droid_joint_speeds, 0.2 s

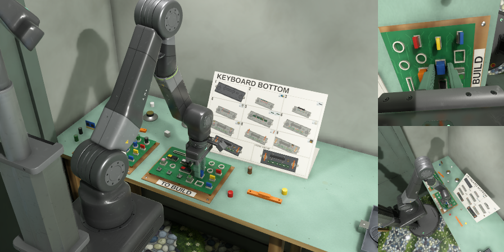R joints 10 46 112 0 22 81, 407 -128 35, 0 0 -100, -100 1 0, 25. Torso joints 495. Base. Camera -631 -663 1039, 72 40 -57, 47 -88 -2

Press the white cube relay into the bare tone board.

[0.00, 0.00, 0.00, 0.00, 0.00, 0.00, 0.78, 0.000, 0.000, 0.000, 0.00]
